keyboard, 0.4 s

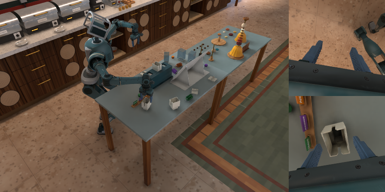R -13 1258 1397, 0 100 0, 88 0 -47, 78. L -124 1179 2227, 0 100 0, -68 0 -73, 69. Base. Camera 1362, -2 66 75, 100 2 0

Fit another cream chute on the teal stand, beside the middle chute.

R> f29
